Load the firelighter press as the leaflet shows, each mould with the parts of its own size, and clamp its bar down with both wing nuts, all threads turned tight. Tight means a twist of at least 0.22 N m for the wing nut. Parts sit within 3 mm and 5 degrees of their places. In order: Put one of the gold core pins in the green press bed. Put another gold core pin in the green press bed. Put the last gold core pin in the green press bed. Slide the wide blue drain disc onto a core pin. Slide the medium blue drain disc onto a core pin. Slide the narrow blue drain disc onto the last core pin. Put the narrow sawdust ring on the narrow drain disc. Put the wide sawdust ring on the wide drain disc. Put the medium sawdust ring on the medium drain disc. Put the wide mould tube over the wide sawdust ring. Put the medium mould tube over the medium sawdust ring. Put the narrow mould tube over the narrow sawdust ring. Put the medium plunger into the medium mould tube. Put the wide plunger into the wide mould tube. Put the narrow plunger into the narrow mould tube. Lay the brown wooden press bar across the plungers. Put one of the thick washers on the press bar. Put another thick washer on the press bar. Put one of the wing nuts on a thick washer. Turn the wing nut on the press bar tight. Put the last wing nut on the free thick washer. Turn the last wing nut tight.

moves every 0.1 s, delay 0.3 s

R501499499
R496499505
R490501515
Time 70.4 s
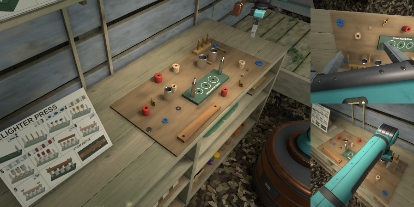C545 R632671556500600500456500410110

R480505529500499500500
R472511542500498500460
R466516550500498500460
R465521553500498500460
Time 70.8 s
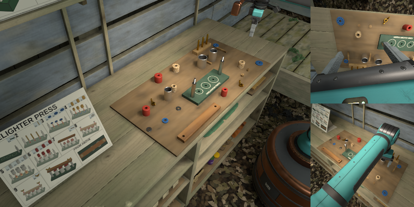C545 R628672562500600500457500410099

R465525553500498500460
R465527552501498500477
R465529552501498501500
R465530551501497501500
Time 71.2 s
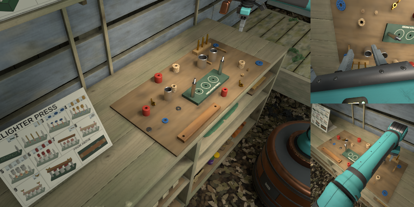C545 R618678578500600499459500409030

R466531551
R466532550501497500500
R466533550
R466534549500498500500
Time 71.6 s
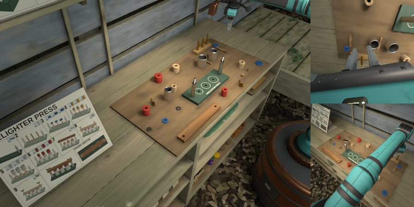C545 R606689596500600500461500408026

R467534547500498500500
R470532544
R475526536501498501500
R482519527
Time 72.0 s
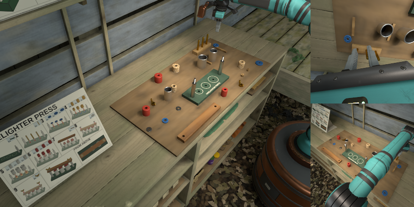C545 R594700613500600500463500407026

R489511516
hold
hold
hold
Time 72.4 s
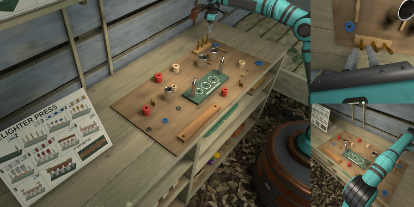C545 R587709624500600500465500406026

hold
hold
hold
R500497498
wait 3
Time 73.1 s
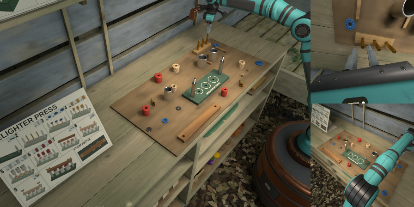C545 R586709625500600500465500406026

R501499499
R501506498
R500513498
R500518498
R500519499
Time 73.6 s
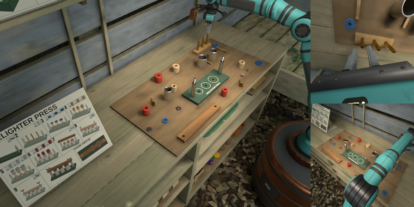C545 R587709624500600500465500406026

R501516499
R501514499
hold
hold
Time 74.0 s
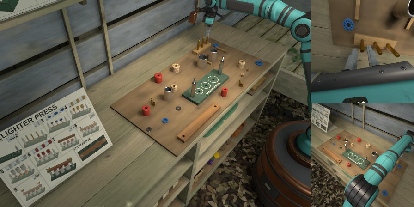C545 R586716624500600500465500406026

R500500499
R500499499500500500474
hold
hold
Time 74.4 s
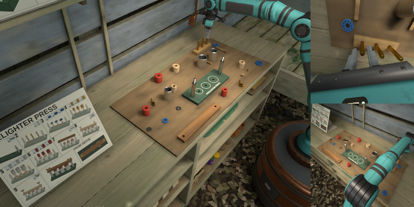C545 R587718624500600500465500406026

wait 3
R500487498
R500474498
R501455498
R501443497
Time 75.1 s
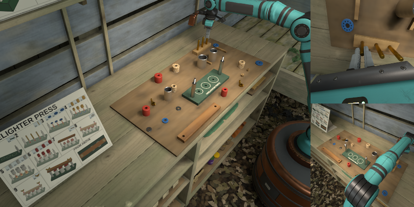C545 R586718624500600500465500406011

R498441486
R494448471
R490464454
R488478442
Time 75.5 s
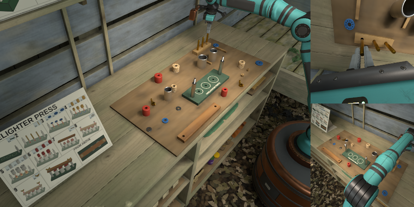C545 R586704624500600500465500406011

R486490436
R486496433
R485500432
R486502432
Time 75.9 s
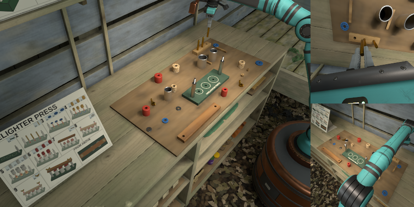C545 R582693606500600501465500406011

R486504432
R486506432
R486507432
R485508433
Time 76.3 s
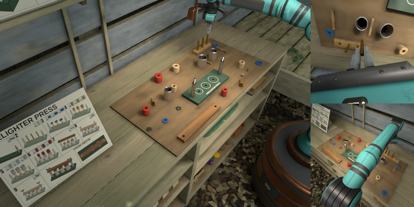C545 R577694584500600501465501406011

R486508433
R486510433
R486510433
R486511434
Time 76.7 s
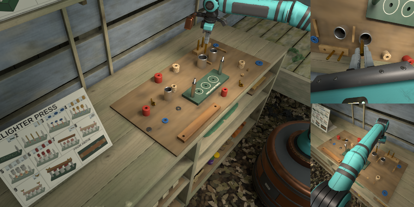C545 R572696564500600501465501406011

R486512434
R486513434
R486514434
R487515436
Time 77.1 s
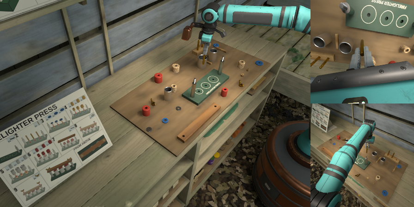C545 R567701539500600501465501406011

R487515440
R489514446
R491511457
R494508470
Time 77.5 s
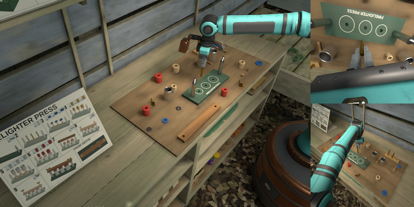C545 R562706520500600501465501406011

R497504483
hold
hold
hold
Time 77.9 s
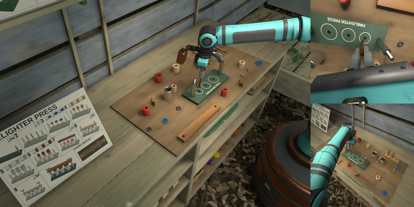C545 R559710506500600501465500406011

hold
hold
hold
R502498502
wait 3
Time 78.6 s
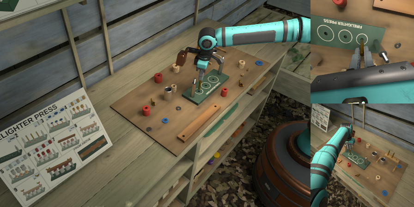C545 R559710505500600500465500406011

hold
R501504500
R501510500
R501512500
R501511500
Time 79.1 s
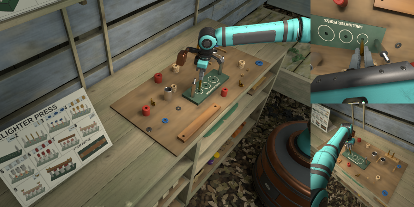C545 R559711505500600500465500406011

R501510500
R502510500
R502507500
R501503500
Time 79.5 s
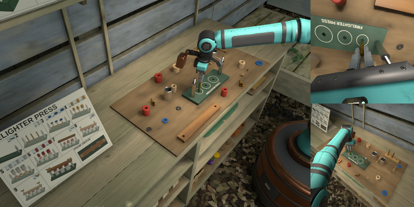C545 R559715505500600500465500406011

hold
hold
R501500500500500499515
hold
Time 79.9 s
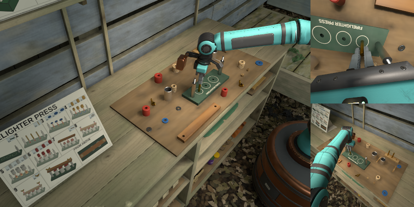C545 R559717505500600500465500406011

R501499500500500500500
hold
hold
hold
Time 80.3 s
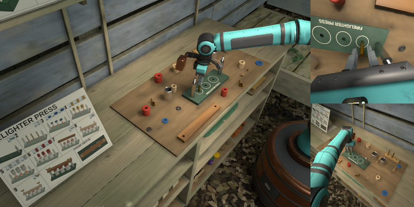C545 R559717505500600500465500406026

hold
R501487501
R502473502
R502456507
R503449515
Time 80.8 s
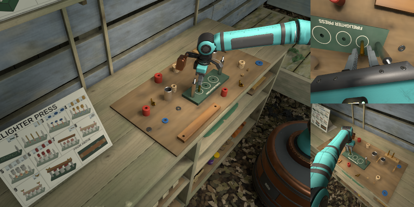C545 R559716505500600500465500406026

R504458534500499500500
R506473552500498500500
R508488566
R509496571500497500500
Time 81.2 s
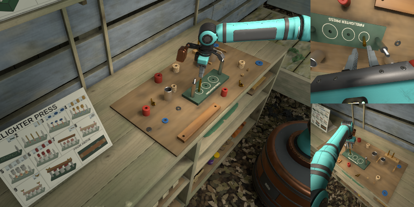C545 R559701512500600500466500406026

R509499572500497500500
R509502572500497500500
R508504572501497500500
R508505572501497500500
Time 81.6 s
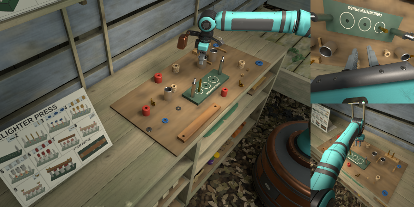C545 R562699532500600500468500405026

R508506571501497500500
R509507571
R509508570500497500500
R508508570501497500500
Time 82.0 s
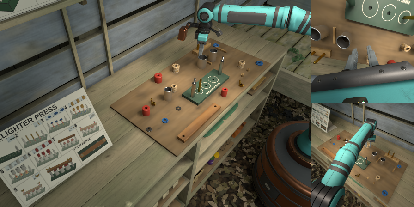C545 R564701557500600500471500404026

R508509570501497500500
R508510570501497500500
R507510566
R507510560
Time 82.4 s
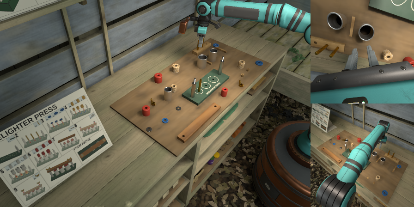C545 R567704580500600500475500403026

R506508547501499500500
R504505534
R502502518
R501500507
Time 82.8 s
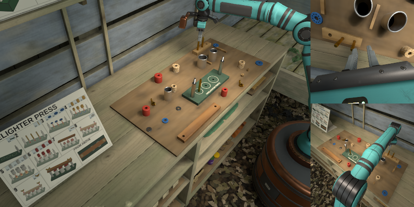C545 R569708601500600500476500403026

hold
hold
hold
hold
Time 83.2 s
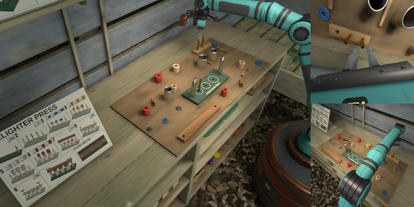C545 R570709606500600500477500403026

hold
R500499498
R500499497
hold
R500498498
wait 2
R500506499
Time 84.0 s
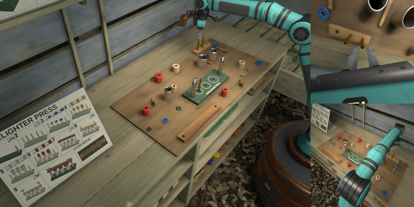C545 R569709606500600500477500403026

R500513499
R500518499
R500519499
R501516499
R501514499
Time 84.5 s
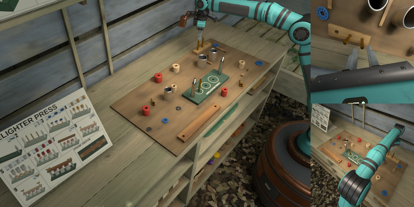C545 R569712606500600500477500403026

R501509499
hold
hold
R500499499500499500474
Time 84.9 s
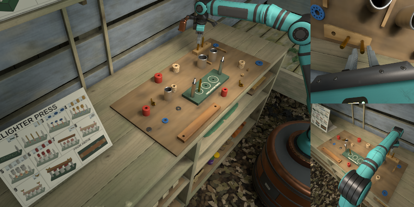C545 R569718606500600500477500403026

hold
hold
hold
hold
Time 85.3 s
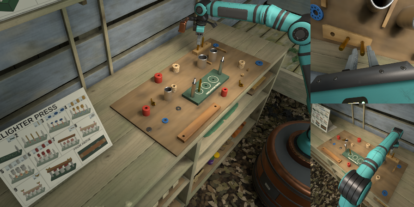C545 R569718606500600500477500403011

hold
R501487499
R501473499
R501453499
R501442496
R500441484
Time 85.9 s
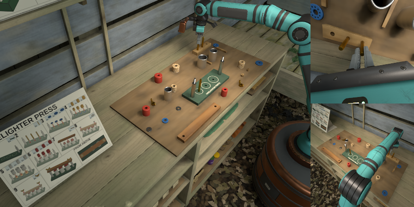C545 R569717606500600500478500402011

R501448469
R501464451
R501479439
R501494432
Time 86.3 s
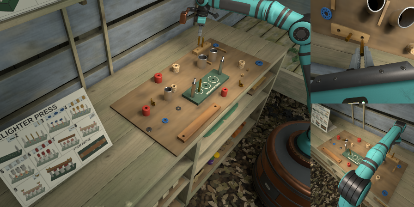C545 R569699604500600500478500403011

R501501430
R502506430
R502509430
R502511430
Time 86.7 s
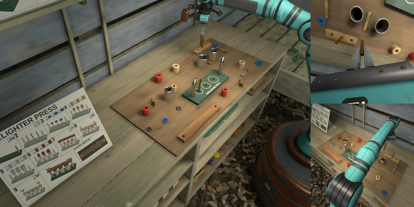C545 R569693584500600501478501402011

R502513431
R502514431
R502516432
R502517432
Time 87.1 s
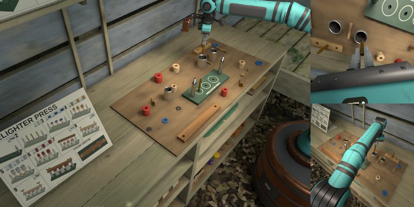C545 R570697561500600501478501402011

R502519434
R502519438
R502519444
R502515456
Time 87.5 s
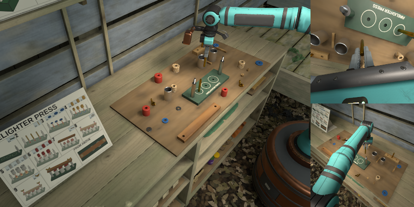C545 R570703535500600501478501402011

R501511469
R501505483
R501502492
hold
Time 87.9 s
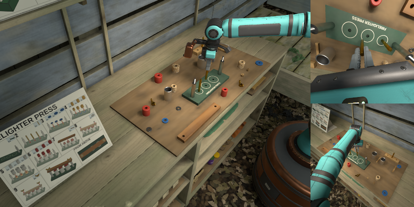C545 R570709519500600501478501402011

hold
hold
hold
hold
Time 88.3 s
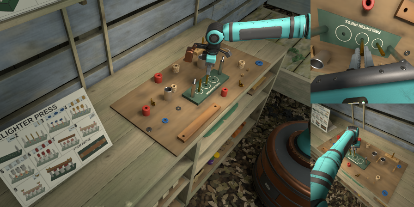C545 R570710517500600500478500402011

R502498501
hold
hold
R501498501
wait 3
R501505500
R501510500
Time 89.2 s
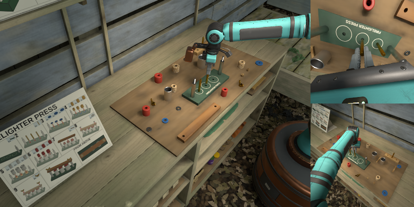C545 R570710517500600500478500402011

R501512499
R501511499
R501510500
R501510500
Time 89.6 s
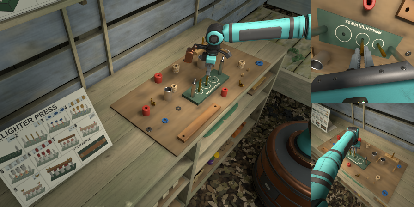C545 R570713517500600500478500402011

R501507500
R501503500
R501500500
hold
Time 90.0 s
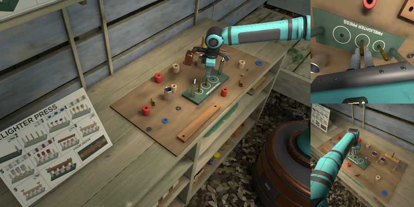C545 R570717517500600500478500402011

hold
R501500500500500500515
hold
hold
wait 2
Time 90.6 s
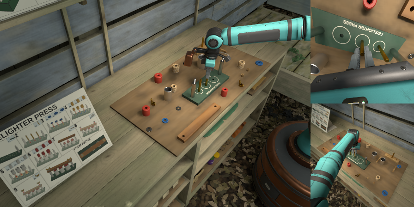C545 R570717517500600500478500402026

hold
R501487500
R501474501
R502457506
R502449514
R503457532500499500500
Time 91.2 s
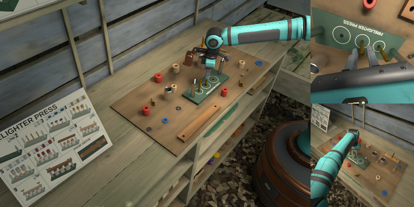C545 R570712517500600500478500402026

R505471550
R506487563500498499500
R507495569500498500500
R506500570500497500500
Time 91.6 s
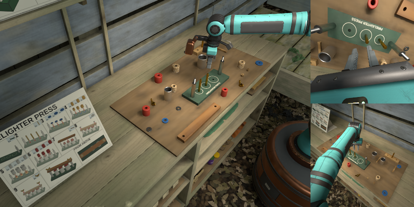C545 R571700526500600500479500402026

R506502570500497500500
R506504570501497500500
R507506570501497500500
R507506569501497500500
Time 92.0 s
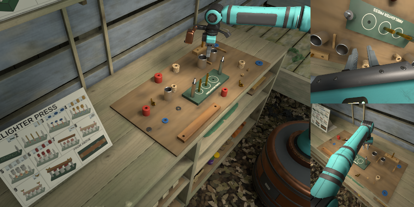C545 R572699549500600500481499402026

R506507569501497500500
R506508569501497500500
R506509569501497500500
R507509569
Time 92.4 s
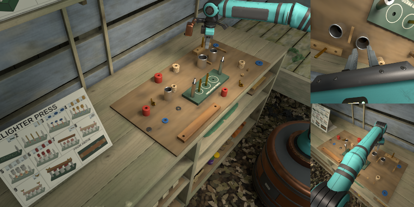C545 R574702573500600500485500401026

R507510567500498500500
R506510564500498500500
R505510558501498500500
R504508546501498500500
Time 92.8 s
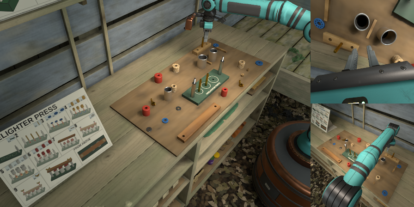C545 R577705596500600500488500401026

R503505532
R502502517
hold
R501499501
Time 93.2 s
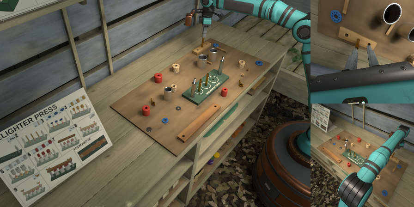C545 R578709614500600500490500401026

hold
hold
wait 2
R500498497
hold
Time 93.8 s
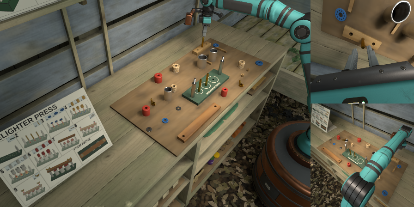C545 R578709616500600500490500400026

hold
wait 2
R500506499
R500513499
R500519499
